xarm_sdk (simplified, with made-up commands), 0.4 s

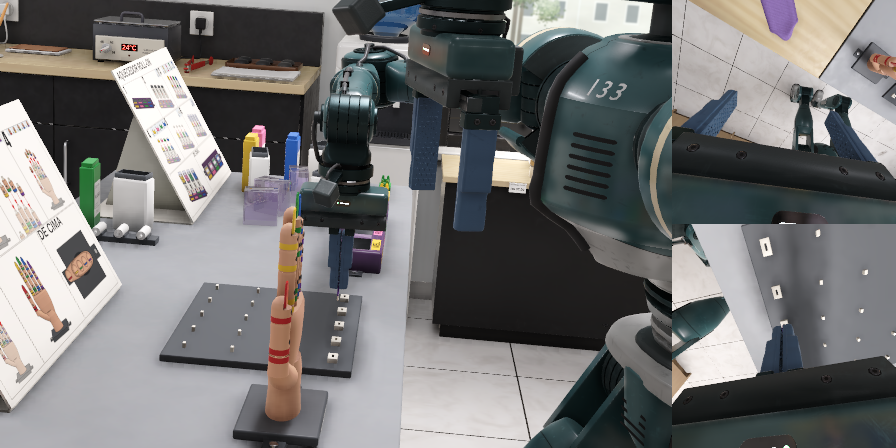R 340 -181 87, -1 0 -100, 97 -25 -1, 1. L 379 340 332, 0 0 -100, 0 -100 0, 110. Base. Camera 619 1072 512, -20 -94 -27, -98 19 7
right.set_servo_cartesian([339.5, -181.5, 86.7, -179.6, 0.1, 75.4])
right.set_gripper_position(6)
left.set_servo_cartesian([379.1, 339.9, 331.7, 180.0, 0.0, 0.1])
left.set_gripper_position(850)
base.move(0.0, 0.0, 0.0)

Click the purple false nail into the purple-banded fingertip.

right.set_servo_cartesian([372.0, -114.1, 167.9, -179.6, 0.2, 74.9])
right.set_gripper_position(1)
left.set_servo_cartesian([379.3, 340.1, 331.9, 180.0, -0.1, 0.1])
base.move(-0.2, 0.1, 0.0)
